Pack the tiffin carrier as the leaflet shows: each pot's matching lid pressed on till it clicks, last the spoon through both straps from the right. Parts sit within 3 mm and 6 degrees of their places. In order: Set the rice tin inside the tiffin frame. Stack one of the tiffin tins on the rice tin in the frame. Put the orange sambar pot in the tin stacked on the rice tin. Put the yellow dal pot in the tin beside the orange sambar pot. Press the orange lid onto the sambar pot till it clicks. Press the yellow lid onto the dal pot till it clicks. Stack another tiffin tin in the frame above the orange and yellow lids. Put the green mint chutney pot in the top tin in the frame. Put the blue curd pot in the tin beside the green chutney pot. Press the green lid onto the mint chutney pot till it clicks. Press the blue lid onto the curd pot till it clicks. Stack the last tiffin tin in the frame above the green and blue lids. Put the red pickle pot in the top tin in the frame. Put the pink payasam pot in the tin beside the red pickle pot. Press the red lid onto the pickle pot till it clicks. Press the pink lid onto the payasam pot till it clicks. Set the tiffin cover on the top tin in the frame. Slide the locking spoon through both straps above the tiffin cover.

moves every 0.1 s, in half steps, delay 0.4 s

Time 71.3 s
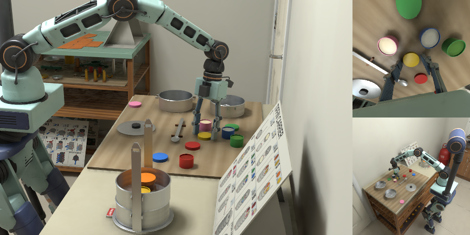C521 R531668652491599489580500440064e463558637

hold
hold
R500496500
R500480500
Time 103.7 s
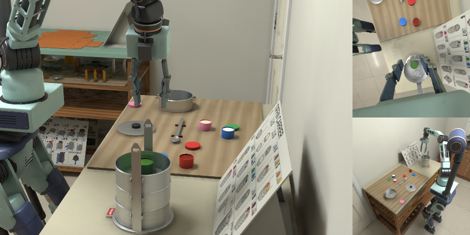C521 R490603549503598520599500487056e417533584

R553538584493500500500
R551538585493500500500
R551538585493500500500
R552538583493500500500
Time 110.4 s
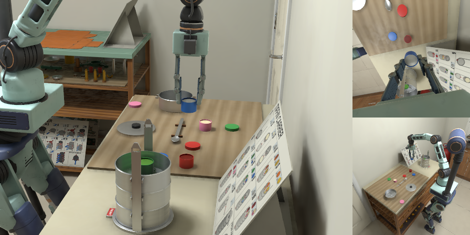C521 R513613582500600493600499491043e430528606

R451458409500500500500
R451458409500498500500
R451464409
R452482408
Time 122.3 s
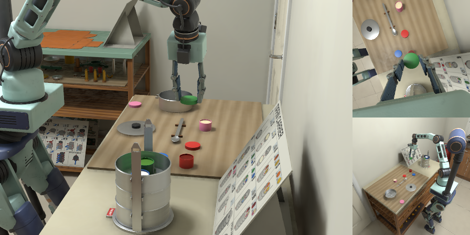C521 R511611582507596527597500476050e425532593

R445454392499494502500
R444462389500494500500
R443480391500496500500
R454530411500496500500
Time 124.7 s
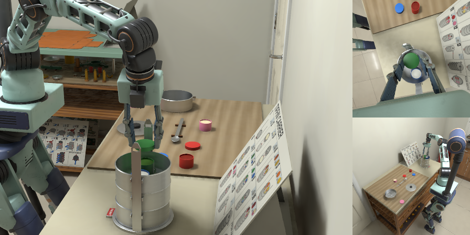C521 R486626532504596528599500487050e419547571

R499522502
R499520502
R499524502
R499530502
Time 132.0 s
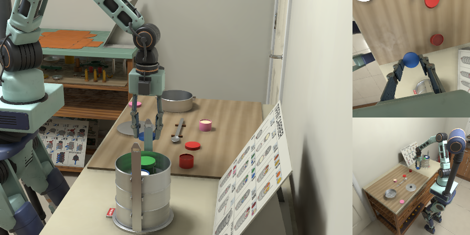C521 R481642588501600501599499487050e411519605

R447462416
R455464414
R467466409
R492472405
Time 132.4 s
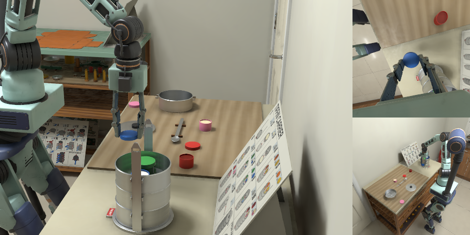C521 R471635573500600500599500487050e405517605

R520480405
R548490412
R565498422
R567500432498502499500
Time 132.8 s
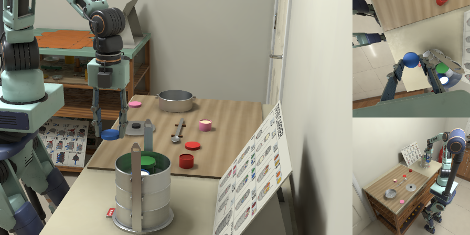C521 R461626551500600500599500487050e400519599

R563500442
R553500452
R540502463
R528500472
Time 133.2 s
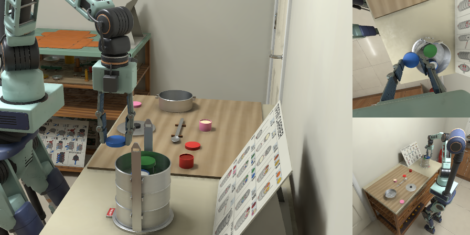C521 R470624535499600501599501487050e407526588

R520500481
hold
R503500499
hold
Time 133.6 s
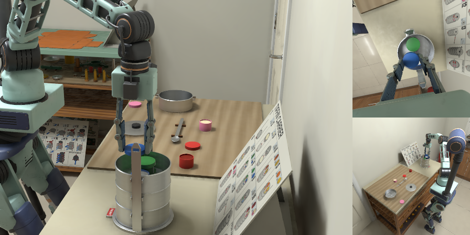C521 R481625524500600501599500486050e416537580

R500500500
hold
hold
hold
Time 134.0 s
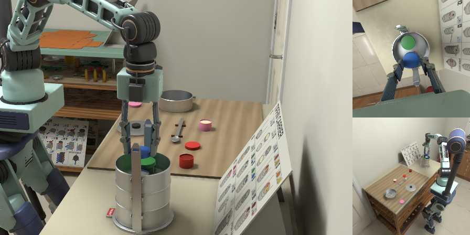C521 R484625522500600500599500486050e419540578

R501514487
R501530475
R501546478
R501548487
R499538495
R499528497
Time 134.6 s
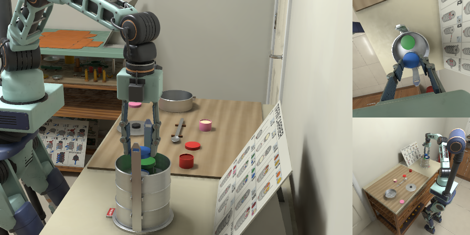C521 R484625521500600500599500486050e419541578

R500522500
R499522502
R499522502
R498526503
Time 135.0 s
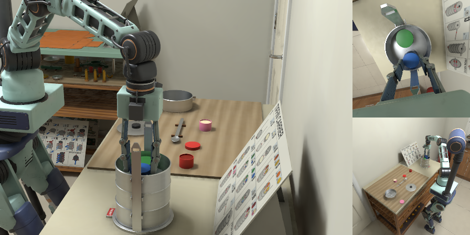C521 R484636517500600500599500486050e421546574

R498528503
hold
hold
R499514502503500502510
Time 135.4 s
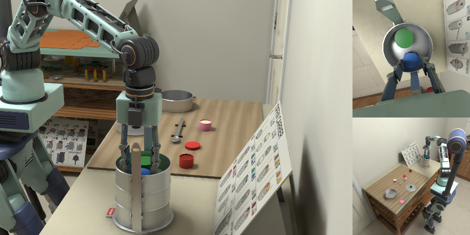C521 R484637517501600500599499486050e420546574

R500502500503500502507
R500500500
R501488498
R500476500
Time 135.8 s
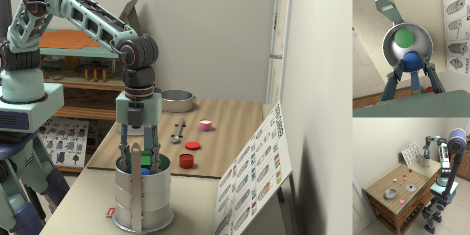C521 R484637517501600499599499486050e420546574

R501460503
R503432515
R506414534e488464525
R510414563e483448541
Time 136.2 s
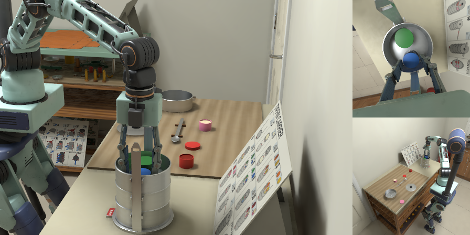C521 R484637517500600500599500486058e420546574

R513426590e482440555
R518444614499504502500
R517466623499510502500
R517490627502518501500
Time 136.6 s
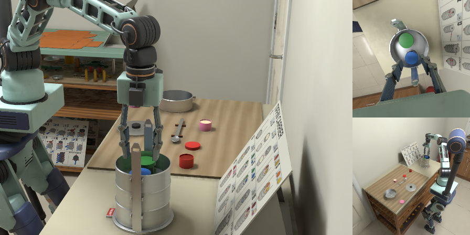C521 R485624521501600500599499486058e419541578

R515506626502524501500
R514516628502528501500
R515520626502528501500
R514522624500528500500
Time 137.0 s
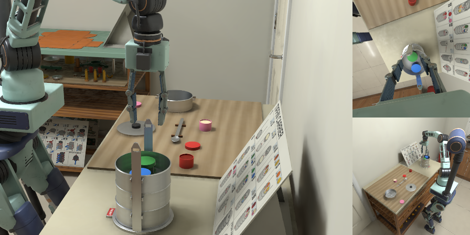C521 R488611543500600499598499482058e415527591

R514524624500530500500
R513522625502530501500
R514522624502530501500
R513522625502528501500
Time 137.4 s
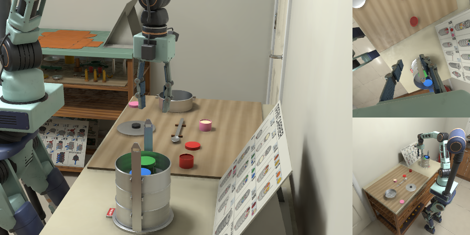C521 R491614571500600500593500463058e413520605

R513522625501528498500
R515522626501530498500
R514522624500530500500
R514524624500530500500
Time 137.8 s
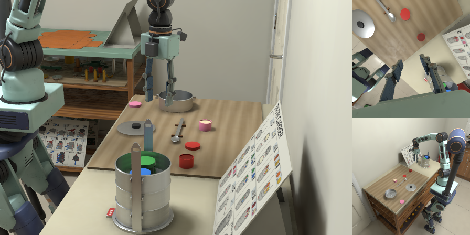C521 R493619599500600499583500444058e413517615

R514522624500530500500
R514522628503530499500
R515522626503528499500e539516529
R515522626501530498500e543520534
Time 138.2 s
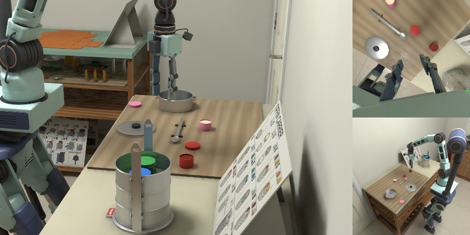C521 R496625630500600499566499425058e418517625

R514522624500530500500
R515524626501530498500
R516524625501530498500
R514522624501530498500
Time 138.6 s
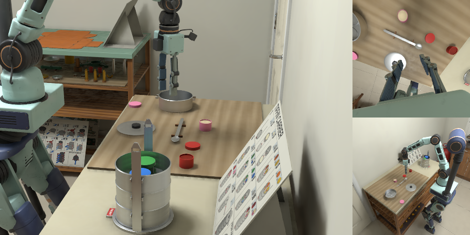C521 R499629654500600500551500414058e424519631

R514522624501528498500
R515522626501528498500
R514522628501530498500
R514522624501530498500
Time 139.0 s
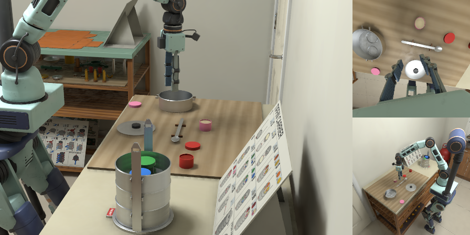C521 R501634681500600499530499405058e434525642

R514522621501526498500
R513522614503520499500
R512520599503514499500
R511514580501510498500
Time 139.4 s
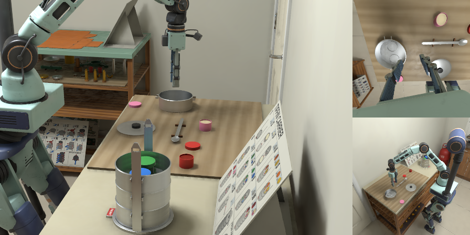C521 R504639709500600499509499400058e442535658

R508510562
R505508544501502498500
R504506525
R503502511
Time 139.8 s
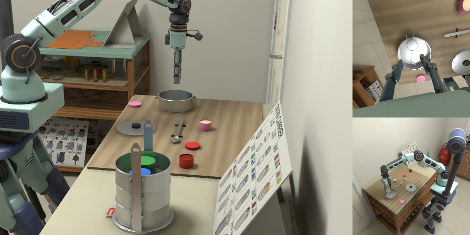C521 R506643734499600500493500400058e447549674

hold
hold
R500500500
hold
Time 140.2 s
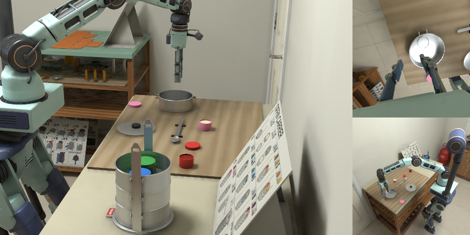C521 R507645744500600499490499401058e448558682

hold
R496516502500500500460
R494534506
R492552507500498500500
R493560505500496500500
R495554504
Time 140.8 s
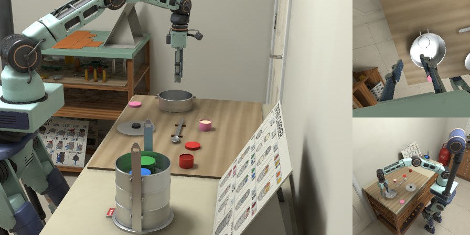C521 R507645744500600500490500400058e448557682

R499540502
R500528500
R500518500
R500510500
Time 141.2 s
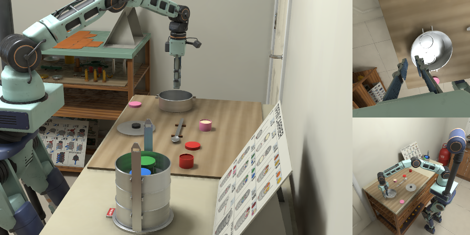C521 R506655745500600500491500400020e448560684

hold
R500500500
hold
R500498500500500500483
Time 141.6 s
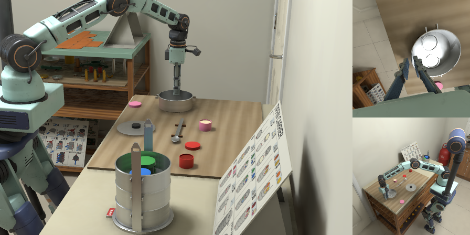C521 R506662746500600500492500400018e449563685

hold
hold
hold
hold
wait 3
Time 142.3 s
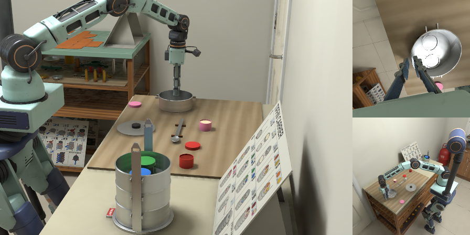C521 R506662745500600500492500400018e449563685

hold
hold
R499498502
R499480502
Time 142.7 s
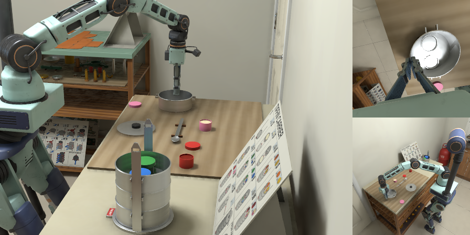C521 R506662745500600500492500400004e449563685

R499456497
R499424486500496500500
R495410469500492500500e489442463
R487420430499484502500
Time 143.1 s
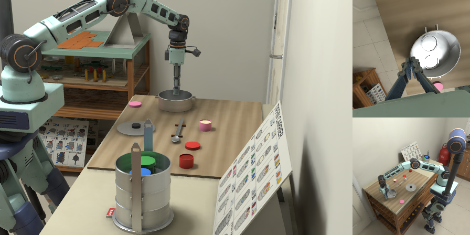C521 R506662746500600500492500400004e449563685

R479440393499478502500
R475456375499474502500
R474462372499474502500
R476466373498474503500
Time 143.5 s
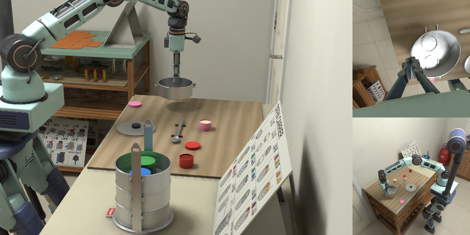C521 R504644738501600500499500400004e446549676

R474468372498472503500
R475468370497472501500
R475466370497472501500
R476466373499472502500
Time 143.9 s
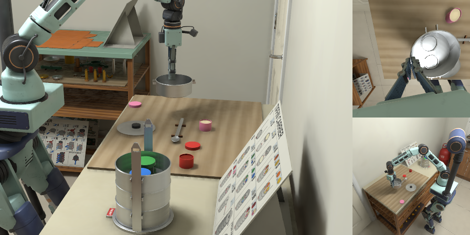C521 R500637714501600501515501401004e441535661

R476468373499472502500
R475466370499472502500
R475466370496472502500
R475466370497472501500
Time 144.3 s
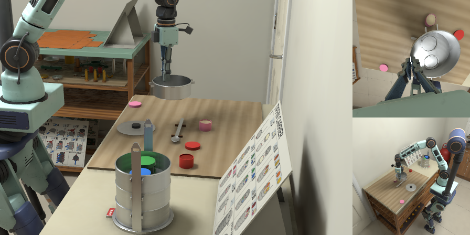C521 R495629686501600501536500407004e429522644

R478466374499472502500
R477466371499470502500
R477468371497470501500
R474466372497472501500
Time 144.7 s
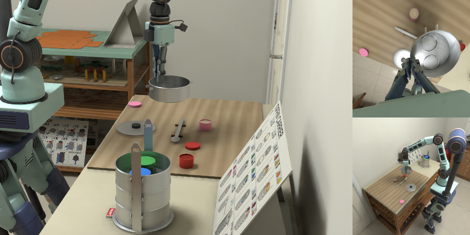C521 R490622654501600501557500418004e413514632

R474466372497472501500
R476466373500472500500
R477466371498472499500
R476468373497472501500
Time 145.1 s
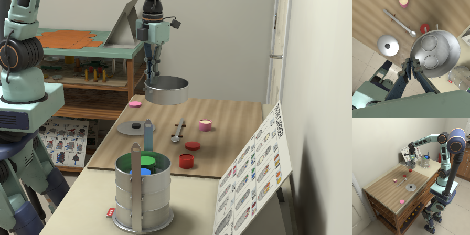C521 R485615630500600501572500430004e405512630

R476468373497470501500
R476468373498472499500
R475466370498472499500
R476468373498472499500e508514449
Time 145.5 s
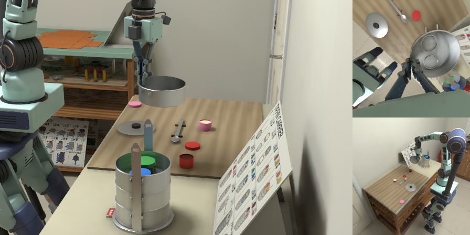C521 R480607598500600501586500449004e400511625

R478472374498472499500e510518443
R477480371498474499500e516522440
R479490377498476499500
R481504390498482499500
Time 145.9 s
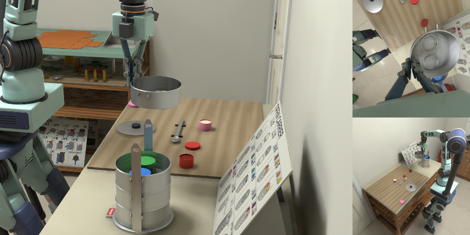C521 R475601574500600501594500466004e402512619

R485514406498490499500
R489516427498494499500
R492516445
R493514459
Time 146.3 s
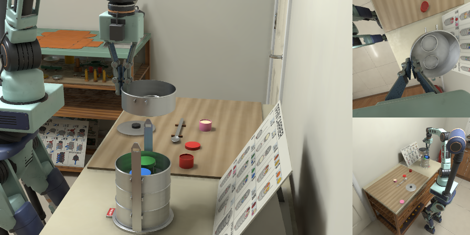C521 R471597546500600501599500484004e405517606

R495510472
R498504487
hold
hold
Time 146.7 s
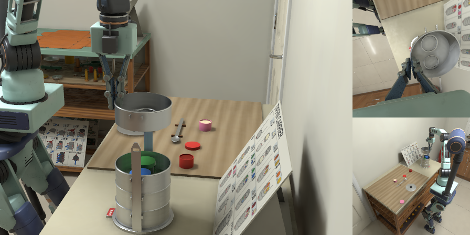C521 R468601531500600501599500488004e408523595

hold
hold
hold
hold
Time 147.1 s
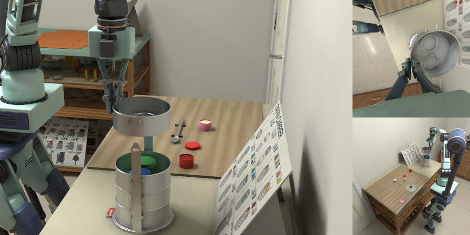C521 R468602529500600500599500488004e409524593

R503502495499496497500
R505508491498494496500
R503522495
R500538500
R500556500
R498568499
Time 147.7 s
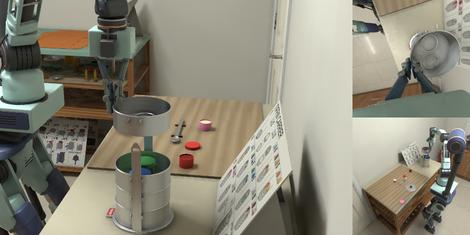C521 R468602528501600500599499489004e409524593

R500570500
R500562500
R502546501
R500534500
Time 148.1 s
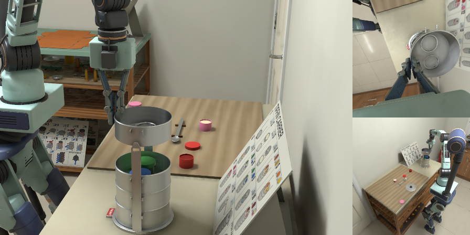C521 R469610528501600499600499491004e409525592

R500522500
R500516500
hold
hold
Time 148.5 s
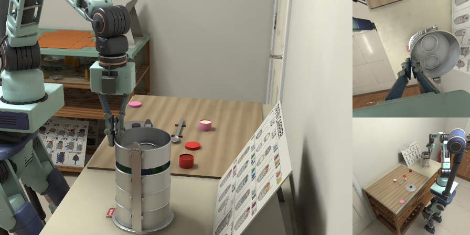C521 R469624528501600499600499491004e411527589

R502504501502500501540
R502504501502500501540
R502504501500500500540
R498496499500500500540
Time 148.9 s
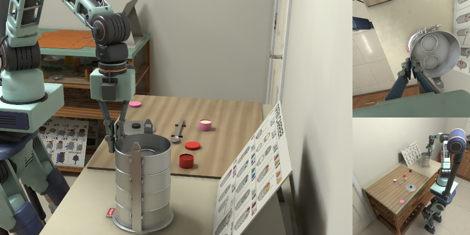C521 R469627528502600498600498491004e411527589

R497478501500500500531
R500460500
R501434505
R503418515502500501500
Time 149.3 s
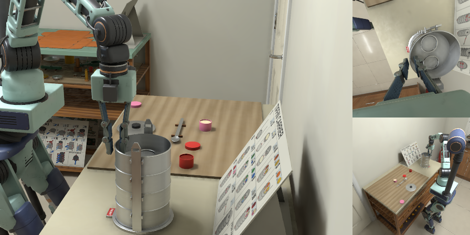C521 R469627528501600499600499491026e411528589

R506424545504500500500
R514440572507500500500
R522464591507500500500
R530486596509502501500
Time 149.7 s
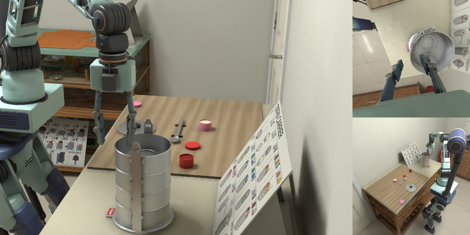C521 R469619528501600499600498491057e410526591

R541512593509502501500
R552530586509502501500
R557544577509502501500
R560550569509500501500
